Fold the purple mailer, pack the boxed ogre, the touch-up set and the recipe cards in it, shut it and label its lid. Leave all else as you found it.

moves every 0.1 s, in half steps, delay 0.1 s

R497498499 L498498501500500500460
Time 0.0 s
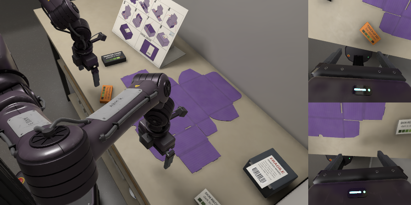C550 R511677346500600500565500424110e472583288 L444680432500600500565500424110e389559453

L506506500500486500460
L520516497500462500460
L531522497500448500500
L533524498500444500470
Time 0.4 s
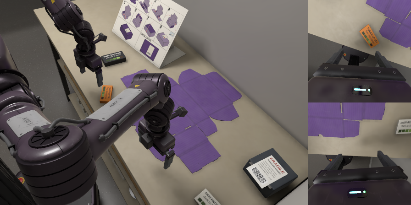C550 R512677346500600500565500424110e472583288 L449683432499600500581501442084e394563454

L533524496499444498500
L533522496501444497500
L533522496502444499500
R496498500 L533524496500444500500
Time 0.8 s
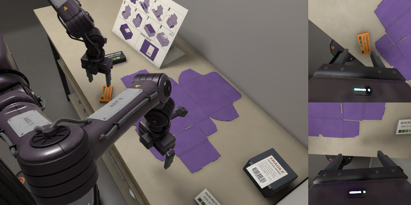C550 R511677346500600500565500424110e472583288 L457688431500600500598501482069e401571456

L523518498499460498500
L508506499499482498500
hold
hold
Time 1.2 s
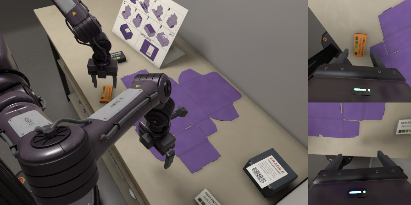C550 R512677346500600500565500424110e472583288 L460691431500600500600500501069e404574456

hold
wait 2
L496498501
hold
hold
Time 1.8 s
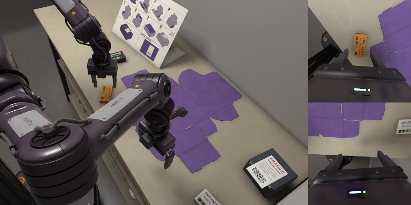C550 R512677346500600500565500424110e472583288 L460691431500600500600500500069e404574457

L496502501
L496520501
L496540501
L498550501
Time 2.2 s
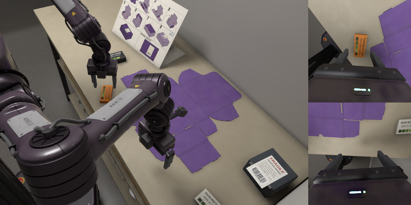C550 R511677346500600500565500424110e472583288 L460694431500600500600500500069e406577457

L498548501500500500460
L498534501500500500460e516534509
L496518500500500500460e509526512
L496506500e505514507
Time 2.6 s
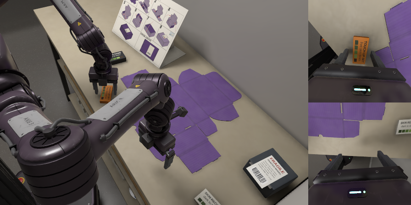C550 R512677346500600500565500424110e472583288 L460703431499600500600501500069e409583458

L498500501501500497460
L498500501499500498460
L497500499500500500490
L498500501500500500490
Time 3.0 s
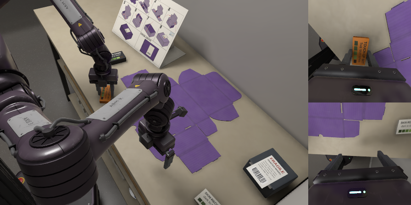C550 R511677346500600500565500424110e472583288 L460703431500600500600500500044e409584459

L498500501500500500490
hold
hold
L496486500
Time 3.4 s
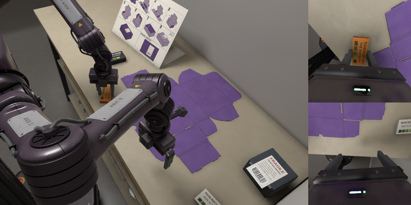C550 R511677346500600500565500424110e472583288 L460704431500600500600500500044e409584459

L494472502500496500500
L484466521500472500500
L472468538500448500500
L465474549500436500500
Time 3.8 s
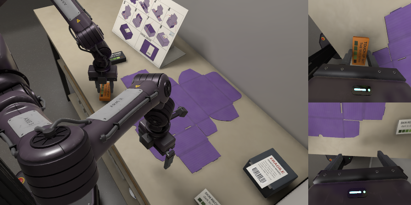C550 R512677346500600500565500424110e472583288 L458698434500600500599500515044e403581464

L462482553500434500500
L461490551500434500500
L463496550500434500500
L464498552500436500500
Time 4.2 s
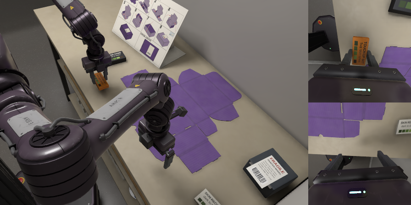C550 R511677346500600500565500424110e472583288 L450695445500600500579500561044e393582474

L462498553500436500500
L462498553500434500500e452528543
L460500553501434502500e451528542
L460500553501436502500
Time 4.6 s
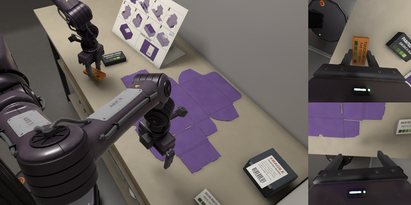C550 R511677346500600500565500424110e472583288 L443695457500600499540500592044e382586484

L462498553502436499500
L462498553502434499500e448532532
L462500553500434500500e447536530
L462508553500436500500
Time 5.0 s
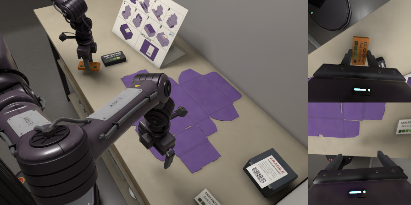C550 R511677346500600500565500424110e472583288 L435695469500600500491500600044e370592490

L463512550500436500500
L465518549500434500500
L467524544501440502500
L478526527501462502500
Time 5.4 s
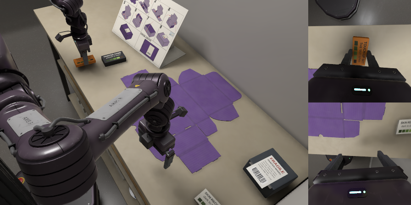C550 R511677346500600500565500424110e472583288 L427698480500600500444500583044e361597494

L493524509500488500521
L498516501
L499510498
L499504498
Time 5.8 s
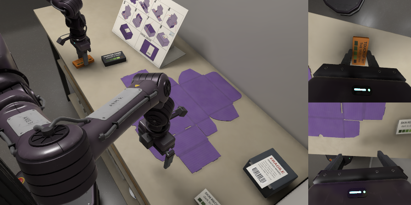C550 R511677346500600500565500424110e472583288 L426703482499600500436500577044e361600494

hold
hold
hold
hold
R497496499 L498496501e504492499
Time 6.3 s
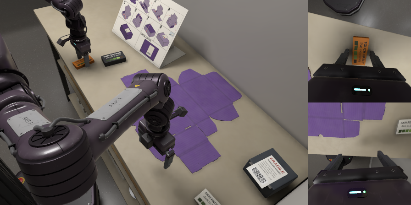C550 R511677346500600500565500424110e472583288 L426703482499600500436500577065e361600494

R497486499e503488503 L498486501e504484499
R497474499e503476503 L497474499e504474499
R497462499e503466503 L496464500e502466499
R496452500e501458504 L496454500e502460499
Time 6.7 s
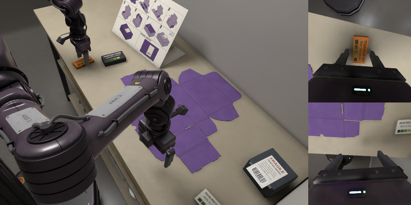C550 R511673346500600500565500424110e471578288 L426699482500600500436500577065e361594494

R496448500e501456504 L498450501e500458500
R497454499e503458503 L498456501e502460499
R497460499e504460505 L498460501e504460500
R497460499e504460505 L497460499e504460500
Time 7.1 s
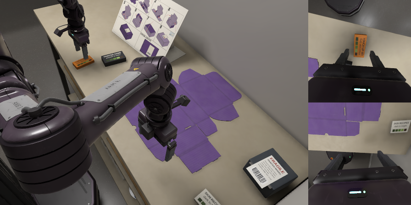C550 R511663346500600500565500424110e471569288 L426689482500600500436500577065e361585494

R497458499e503460503 L497458499e504460500
R497456499e503460503 L497458499e504460500
R496458500e503460503 L498460501e504460500
R496458500e506460504 L498460501e504462500
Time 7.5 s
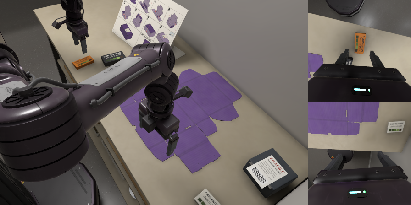C550 R512654346500600500565500424110e471560287 L426680482500600500436500577065e361576494

R497458499e506458504 L497458499e504460500
R497456499e504456505 L497456499e502456499
R497458499e503460503 L497458499e504458499
R496460500e503462503 L497460499e504462500
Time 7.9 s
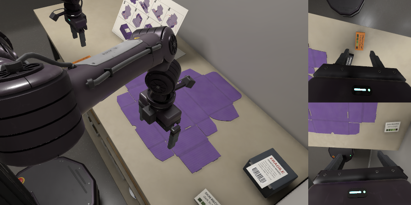C550 R512645346500600500565500424110e471551287 L426671482500600500436500577065e361566494

R496462500e506462504 L498464501e504464500
R497470499e508464505 L498472501e507466502
R497484499e508478504 L496486500e506480500
hold
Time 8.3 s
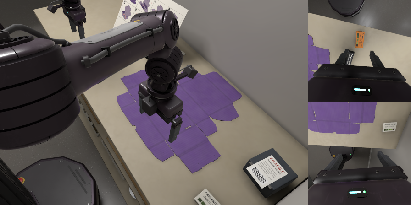C550 R511638346500600500565500424110e471544288 L426665482500600500436500577065e361560494

hold
L498496501
hold
hold
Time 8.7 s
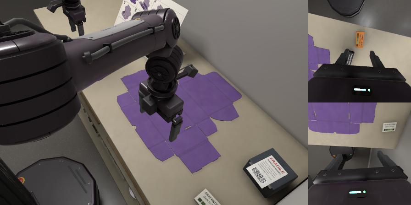C550 R511638346500600500565500424110e472544288 L426664482499600500436500577065e361560494

B500498495
B500492481
B499483463
B499477450
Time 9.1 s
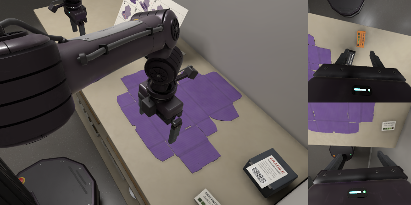C550 R511637340500600499562500422110e469544279 L431665480500600499439501579065e371560492

B499476447
L501496491502500499500 B499479453
B499485467
B500493485
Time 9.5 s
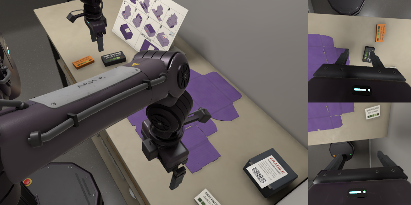C550 R513639310499600501550501413110e461544260 L454664460500600501452499587065e393560484

hold
R493494511
hold
hold
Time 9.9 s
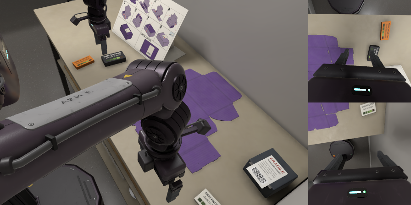C550 R511637310500600500549500413110e461543260 L454665461500600500452500588065e393560484

L503496490
hold
hold
hold
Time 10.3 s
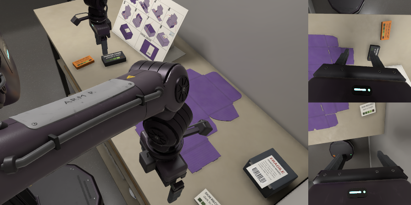C550 R512638308500600500549500413110e461544259 L455664459500600500453500588065e394560484

hold
R493510511523504498460e473502484 L523506498495478498460
R492522518545508496460e442496470 L549514495490458495460
R492526524555512494460e436504466 L557516492488448496460
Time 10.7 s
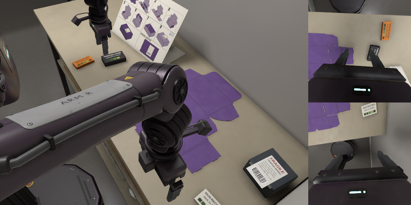C550 R511640311501599512547510412110e454543256 L459666459501600497443503582065e397562484

R492528531560516495460e445520467 L555514492488442496500
R495534543563518498460 L552516496488436496500
R496538553564520500460 L548516502489432498460
R503544565558522502460 L542518504489428500463
